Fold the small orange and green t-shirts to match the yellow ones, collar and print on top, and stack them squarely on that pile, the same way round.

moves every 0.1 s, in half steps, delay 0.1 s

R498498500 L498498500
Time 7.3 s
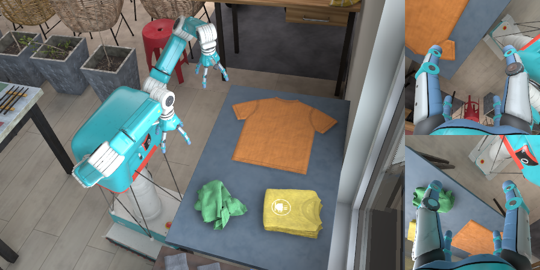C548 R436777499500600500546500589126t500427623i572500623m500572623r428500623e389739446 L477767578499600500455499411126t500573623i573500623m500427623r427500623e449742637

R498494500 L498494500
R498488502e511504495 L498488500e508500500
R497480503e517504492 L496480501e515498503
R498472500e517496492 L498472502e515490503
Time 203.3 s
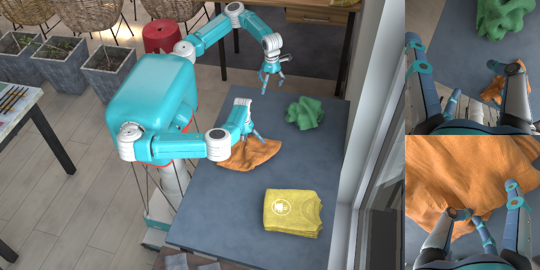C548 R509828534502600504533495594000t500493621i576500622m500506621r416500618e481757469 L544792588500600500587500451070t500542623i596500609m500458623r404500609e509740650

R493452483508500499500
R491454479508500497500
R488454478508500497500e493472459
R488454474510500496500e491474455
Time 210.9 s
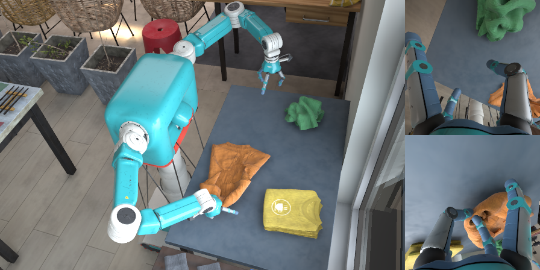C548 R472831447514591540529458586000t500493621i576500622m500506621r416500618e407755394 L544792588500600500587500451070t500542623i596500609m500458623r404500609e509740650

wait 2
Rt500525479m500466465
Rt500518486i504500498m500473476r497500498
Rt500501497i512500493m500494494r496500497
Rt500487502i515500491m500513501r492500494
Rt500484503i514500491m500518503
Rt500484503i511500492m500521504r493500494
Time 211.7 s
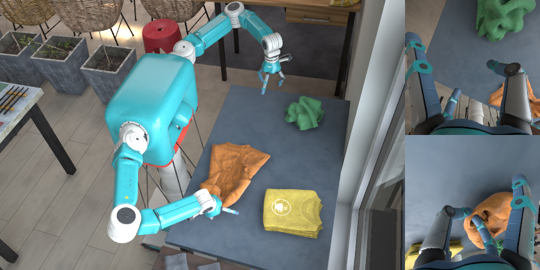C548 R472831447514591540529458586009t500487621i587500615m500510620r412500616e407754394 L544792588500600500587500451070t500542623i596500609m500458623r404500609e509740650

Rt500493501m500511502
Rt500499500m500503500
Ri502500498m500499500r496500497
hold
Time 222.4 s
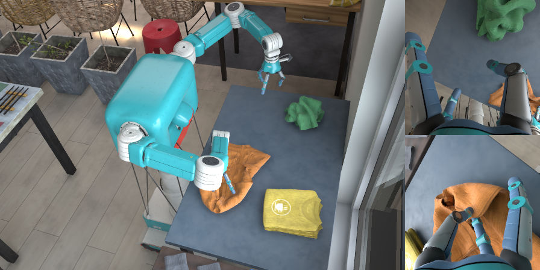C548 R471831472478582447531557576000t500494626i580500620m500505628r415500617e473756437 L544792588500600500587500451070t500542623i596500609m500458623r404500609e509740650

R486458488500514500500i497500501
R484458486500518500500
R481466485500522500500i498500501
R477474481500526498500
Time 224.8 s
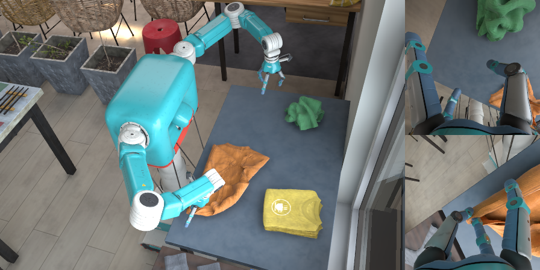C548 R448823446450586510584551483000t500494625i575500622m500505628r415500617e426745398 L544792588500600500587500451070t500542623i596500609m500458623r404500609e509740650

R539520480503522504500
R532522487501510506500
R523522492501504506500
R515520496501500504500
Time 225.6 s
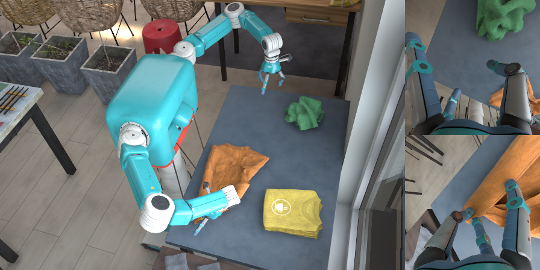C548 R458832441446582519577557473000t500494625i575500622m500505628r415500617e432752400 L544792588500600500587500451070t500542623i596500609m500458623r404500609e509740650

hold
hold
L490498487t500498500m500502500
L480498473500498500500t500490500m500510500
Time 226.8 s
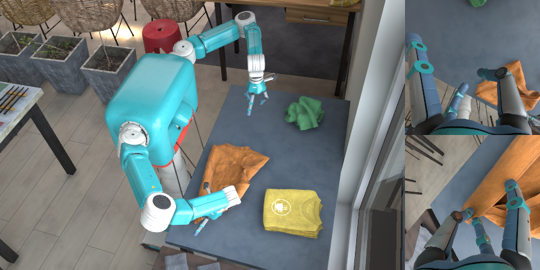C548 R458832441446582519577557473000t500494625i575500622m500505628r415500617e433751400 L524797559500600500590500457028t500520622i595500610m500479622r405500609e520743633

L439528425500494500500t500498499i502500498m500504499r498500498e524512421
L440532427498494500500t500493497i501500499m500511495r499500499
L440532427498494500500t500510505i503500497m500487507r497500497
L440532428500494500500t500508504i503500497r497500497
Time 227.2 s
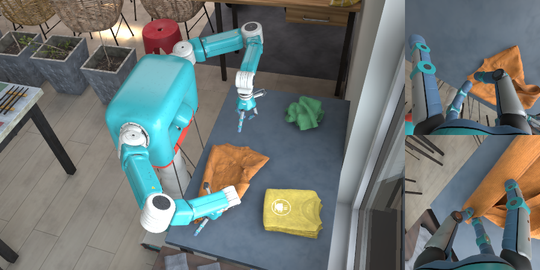C548 R458832441446582519577557473000t500494625i575500622m500505628r415500617e433752400 L511804543500600500592500461007t500512619i593500612m500491617r407500612e525747616

L442536428500494500500i503500497r497500497
L444538430i502500498r498500498
L443546434500496500500
L445552436i502500498r498500498
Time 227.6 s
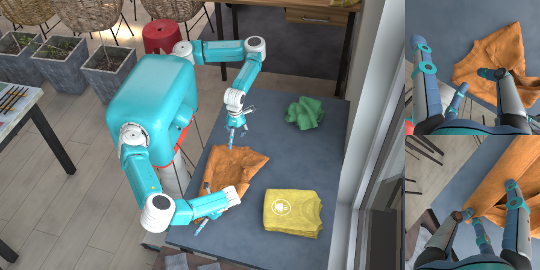C548 R458832441446582519577557473000t500494625i575500622m500505628r415500617e433752400 L499813527500600500593500464027t500520623i592500612m500480623r408500612e526752596

L452550443498498500500i502500498r498500498
L460542454498498500500i502500498r498500498
L471532468
L478522477500498500500
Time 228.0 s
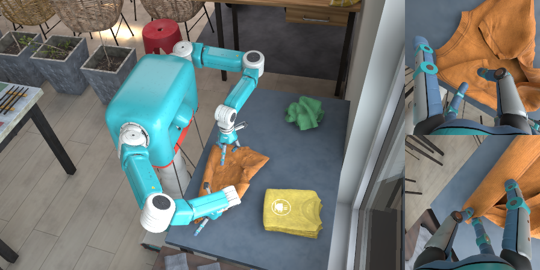C548 R458832441446582519577557473000t500494625i575500622m500505628r415500617e433752400 L490823516500600500594500466028t500521623i590500614m500479623r410500614e523760580

L488512488i504500497r496500497
hold
hold
L498496502i503500497r497500497
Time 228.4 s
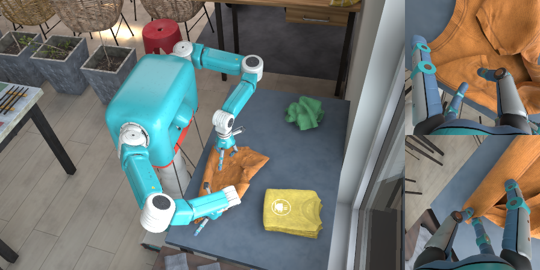C548 R458832441446582519577557473000t500494625i575500622m500505628r415500617e433752400 L488826513500600500594500467028t500521623i592500612m500479623r407500612e521762576

L498498500i503500497r497500497
L500508500i503500497r497500497
L502522498
L501530496
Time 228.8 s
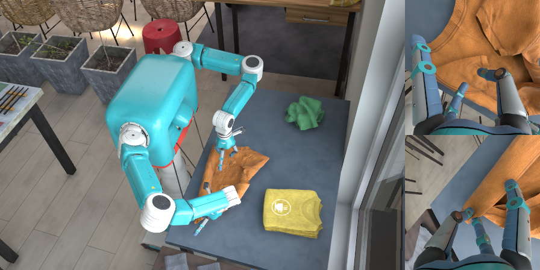C548 R458832441446582519577557473000t500494625i575500622m500505628r415500617e433752400 L488828513500600500594500467028t500521623i593500612m500479623r407500611e521763576

L501532496
L502530498
L502524498
L502514498
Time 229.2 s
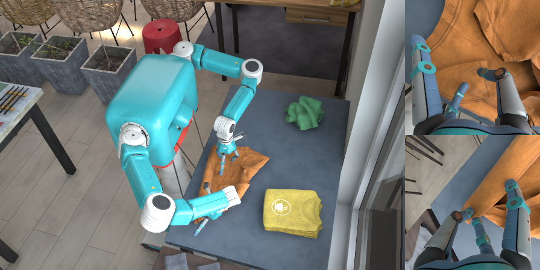C548 R458832441446582519577557473000t500494625i575500622m500505628r415500617e433752400 L489835512500600500594500467028t500521623i593500611m500479623r407500611e520767575

L500504500
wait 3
L498498500
L498500500
L498502500
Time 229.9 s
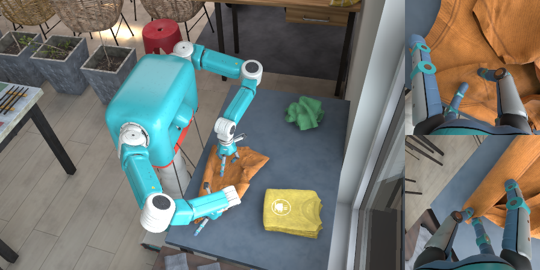C548 R458832441446582519577557473000t500494625i575500622m500505628r415500617e433752400 L489836512500600500594500467028t500521623i593500611m500479623r407500611e520768575

L498502500
L498502500
hold
L500500500
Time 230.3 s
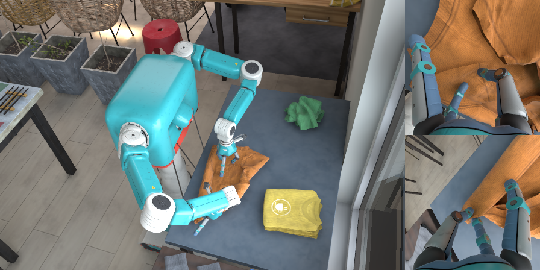C548 R458832441446582519577557473000t500494625i575500622m500505628r415500617e433752400 L489837512500600500594500467028t500521623i593500611m500479623r407500611e520769575

L500502500
L498502500
L498502500
hold
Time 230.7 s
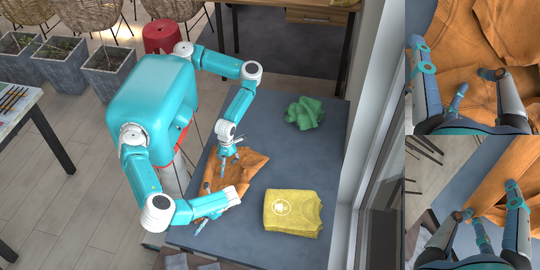C548 R458832441446582519577557473000t500494625i575500622m500505628r415500617e433752400 L489838512500600500594500467028t500520623i593500611m500479623r407500611e520769575

hold
Lt500497500m500503500
L496500503t500496500m500504500
L494500503t500496500
L492500503t500496500m500504500
L490502504t500496500m500504500
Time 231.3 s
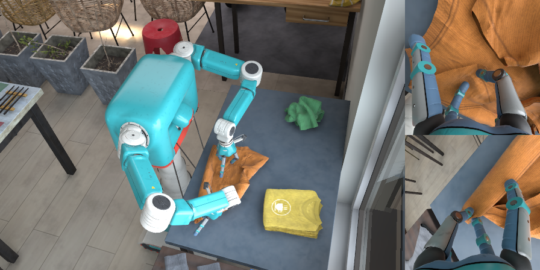C548 R458832441446582519577557473000t500494625i575500622m500505628r415500617e433752400 L489838512500600500594500467022t500517623i593500611m500482623r407500611e520769575

L490502504t500496500m500504500
L491500506500500500500t500495500m500504500
L491502506t500495500m500504500
L493502505t500495500m500504500
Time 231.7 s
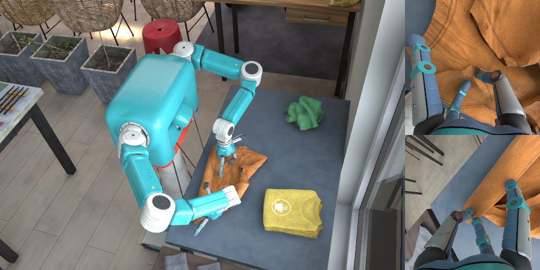C548 R458832441446582519577557473000t500494625i575500622m500505628r415500617e433752400 L487838513500600500594500467014t500513623i593500611m500486623r407500611e520769575

L492502503t500495500m500504501
L492502503t500500499m500504501
Lm500505500
L496502503t500502500m500506500
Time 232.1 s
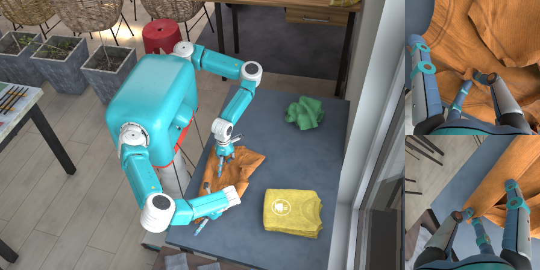C548 R458832441446582519577557473000t500494625i575500622m500505628r415500617e433752400 L486838513500600499594500467005t500509624i593500611m500491623r407500611e520770575

Lm500506500
Lm500507502
Lm500507501
Lt500486493i502500498m500519486r499500499
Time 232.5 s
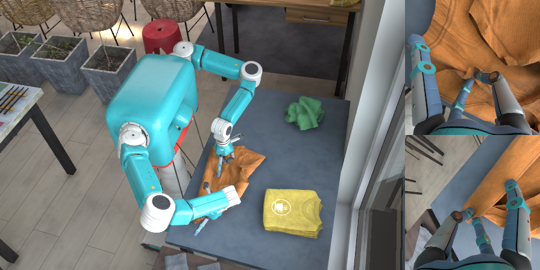C548 R458832441446582519577557473000t500494625i575500622m500505628r415500617e433752400 L485838513500600500594500467003t500512624i593500611m500496625r406500611e520770575

Lt500474482i499500501m500532466r501500501
Lt500467473i497500503m500539449r504500503
L498494502t500470475i495500504m500541452r505500504
L498490502i495500504r505500504
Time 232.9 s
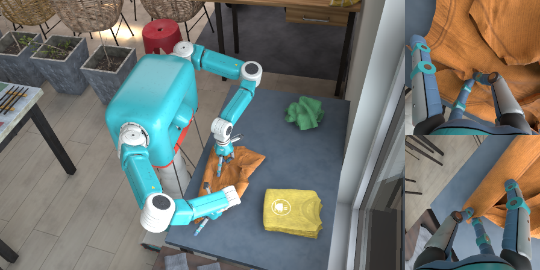C548 R458832441446582519577557473000t500494625i575500622m500505628r415500617e433752400 L486838513500600500594500467000t500509622i592500613m500496625r408500613e520770575

L502482502i495500503r505500504
L502470502i496500502
L502466502i498500502
L504474499502500498500i495500503
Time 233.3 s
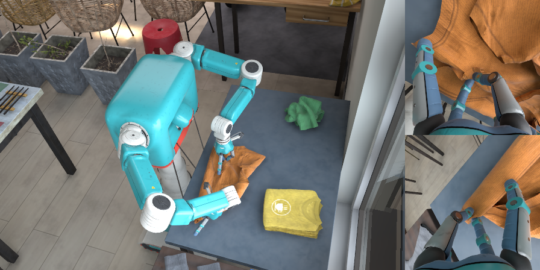C548 R458832441446582519577557473000t500494625i575500622m500505628r415500617e433752400 L486834513500600500594500467000t500509622i585500617m500496625r414500617e520767575

L510484496i494500503
L519490493i496500502
L527494490i497500502
L531496489i496500502
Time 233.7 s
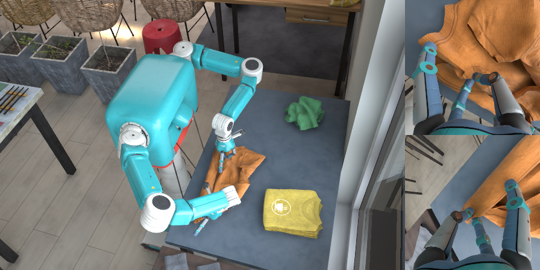C548 R458832441446582519577557473000t500494625i575500622m500505628r415500617e433752400 L488830513501600501594500467000t500509622i580500620m500496625r415500617e521765575

L527502490i497500501
L521512493i499500500
L514520496i499500500
L508518497i498500501
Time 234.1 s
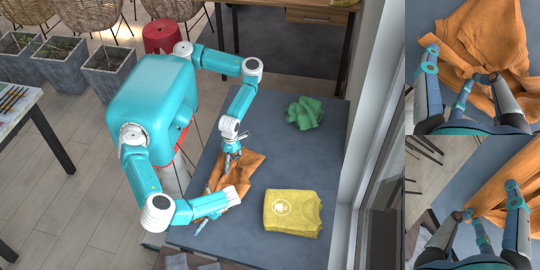C548 R458832441446582519577557473000t500494625i575500622m500505628r415500617e433752400 L494832510500600501594500467000t500509622i577500621m500496625r415500617e521765576

L504510499
L500504500
hold
L498498500
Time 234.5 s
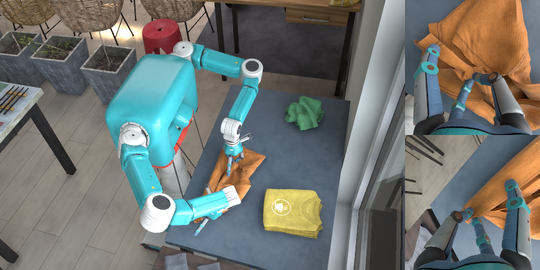C548 R458832441446582519577557473000t500494625i575500622m500505628r415500617e433752400 L496835510501600501594500467000t500509622i575500622m500496625r415500617e520767576

hold
L494496503
L488494504498500500500
L481494507
L475494510
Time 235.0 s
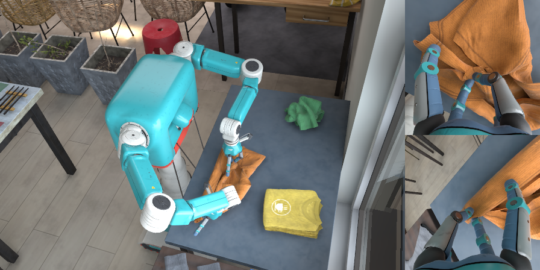C548 R458832441446582519577557473000t500494625i575500622m500505628r415500617e433752400 L495834510501600500594500467000t500509622i575500622m500496625r415500617e520767576

L472494513
L470496513
L470500513500500502500
L470502513
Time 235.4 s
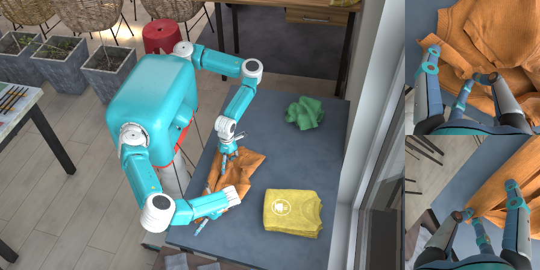C548 R458832441446582519577557473000t500494625i575500622m500505628r415500617e433752400 L489834513501600500594499467000t500509622i575500622m500496625r415500617e520767576

L472504513
L477504510
L485502506
hold
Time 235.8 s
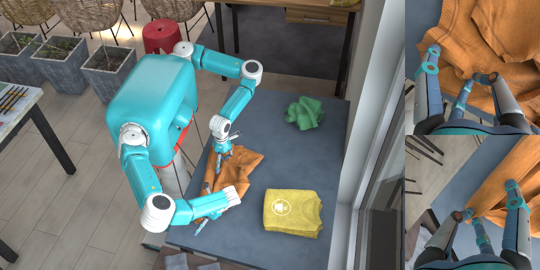C548 R458832441446582519577557473000t500494625i575500622m500505628r415500617e433752400 L484835515500600500594500467000t500509622i575500622m500496625r415500617e520769576

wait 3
Lt500472477m500541454
Lt500480485i506500497m500531469r498500498
Lt500499496i513500493m500506490r495500496
Lt500513501i515500491m500484498r490500492
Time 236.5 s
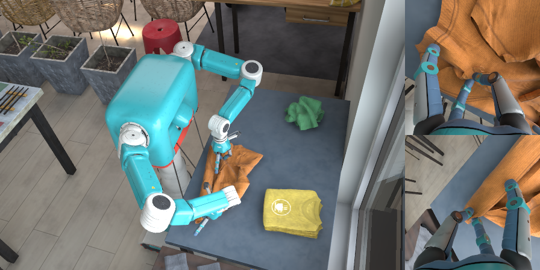C548 R458832441446582519577557473000t500494625i575500622m500505628r415500617e433752400 L483835515500600500594500467000t500508621i578500621m500495624r415500617e520769575

Lt500517503i513500491m500480499
Lt500517503i510500492m500478501r493500494
Lt500507501i507500494m500489501
Lt500501500
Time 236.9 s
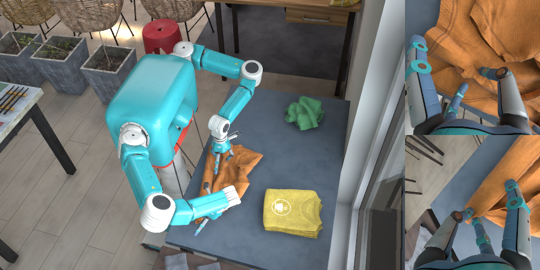C548 R458832441446582519577557473000t500494625i575500622m500505628r415500617e433752400 L483835515500600500594500467034t500525623i593500611m500477622r405500610e520769575

Lt500498500m500500501
Lm500501501
hold
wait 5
L498482502
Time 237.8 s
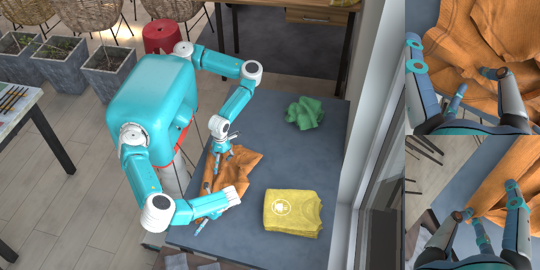C548 R458832441446582519577557473000t500494625i575500622m500505628r415500617e433752400 L483835515500600500594500467034t500524623i596500608m500476623r404500608e520769575

L498464502
L498448502500500498500
L500438502
L505436507
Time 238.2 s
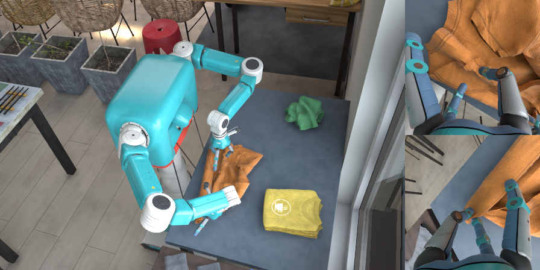C548 R458832441446582519577557473000t500494625i575500622m500505628r415500617e433752400 L483827515500600499594500467034t500524623i596500608m500476623r404500608e521765576

L511440517
L519442527
L526446534
L526458534
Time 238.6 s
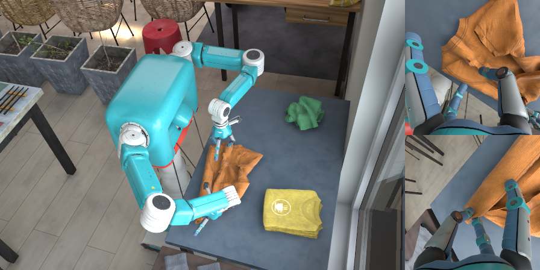C548 R458832441446582519577557473000t500494625i575500622m500505628r415500617e433752400 L486815519500600499594499467034t500524623i596500608m500476623r404500608e523757580

L521470529
L511482517
L503492506
hold
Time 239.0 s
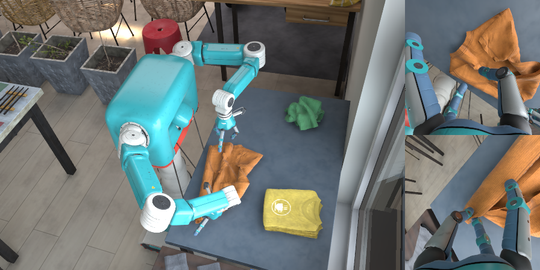C548 R458832441446582519577557473000t500494625i575500622m500505628r415500617e433752400 L490809524500600499594500467034t500524623i596500608m500476623r404500608e525753587

hold
L499498496500502500500t500506500m500494500
L499500492498506498500
L498500486496512499500
L497502482494516499500
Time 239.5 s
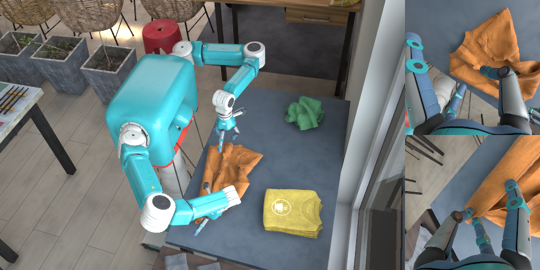C548 R458832441446582519577557473000t500494625i575500622m500505628r415500617e433752400 L490810524500600499594499465042t500528623i596500608m500473623r404500608e525753587

L498502476492520499500
L500504474490524500500
L499504470488528500500
L499504468488530500500
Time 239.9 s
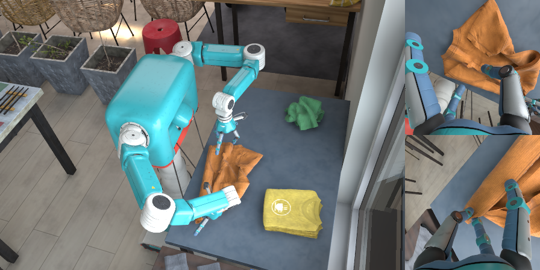C548 R458832441446582519577557473000t500494625i575500622m500505628r415500617e433752400 L490811519500600493588496452046t500530623i596500608m500470623r404500608e524755585

L499506466486530500500
L499506466486530498500
L497506468486532498500
L497506470488532500500
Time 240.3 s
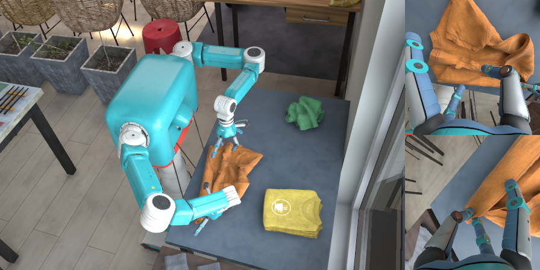C548 R458832441446582519577557473000t500494625i575500622m500505628r415500617e433752400 L490812511498599484574491434046t500530623i596500608m500470623r404500608e524758584

L498508472488532500500
L498508472486530498500
L496508472486530498500
L494508475488530498500
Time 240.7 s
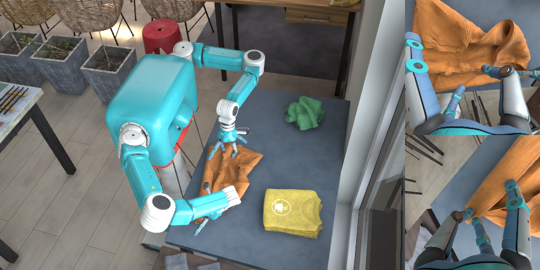C548 R458832441446582519577557473000t500494625i575500622m500505628r415500617e433752400 L490814504494597476557483419046t500530623i596500608m500470623r404500608e523761583

L494508475487530496500
L494508475485530492500
L494508477482528491500
L495508479484528490500
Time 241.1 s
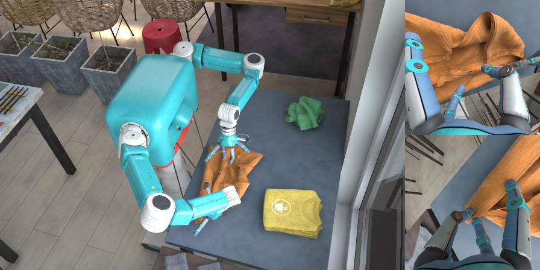C548 R458832441446582519577557473000t500494625i575500622m500505628r415500617e433752400 L489817498490594468536474411046t500530623i596500608m500470623r404500608e523764581

L493510479484528490500
L495510479484528490500
L495510481484528490500
L495510481484528490500
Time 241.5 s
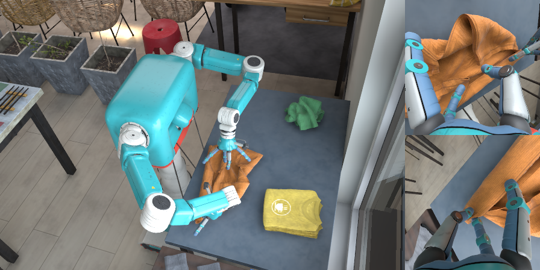C548 R458832441446582519577557473000t500494625i575500622m500505628r415500617e433752400 L488819493489591460515461409046t500530623i596500608m500470623r404500608e522767581

L495512481482528491500
L495512481484528490500
L494510485487526492500e498506498
L494508487487524494500
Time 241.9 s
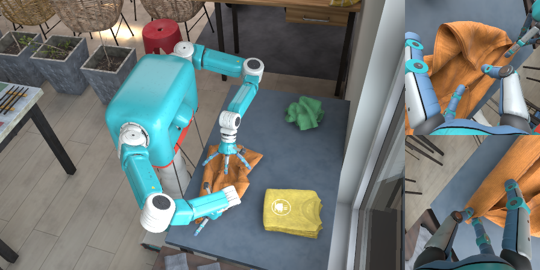C548 R458832441446582519577557473000t500494625i575500622m500505628r415500617e433752400 L487822489486587452492451413046t500530623i596500608m500470623r404500608e522770581

L496506488489518494500
L497506492491514493500
L497504494493512495500
L497502496495510497500
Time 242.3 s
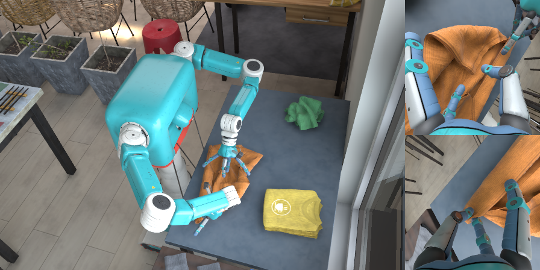C548 R458832441446582519577557473000t500494625i575500622m500505628r415500617e433752400 L487824486483583447477445420046t500530623i596500608m500470623r404500608e521772581

L498500498
hold
hold
hold
L500504500
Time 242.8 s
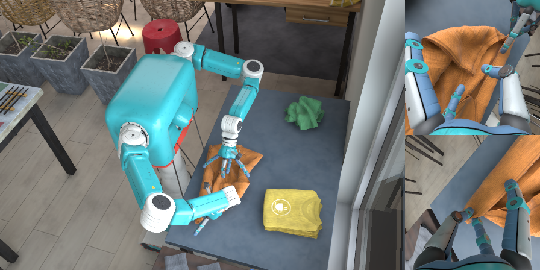C548 R458832441446582519577557473000t500494625i575500622m500505628r415500617e433752400 L486825486482583447473444422046t500530623i596500608m500470623r404500608e521772581

L502510498498500500500
L503518493
L505522491
L502520489
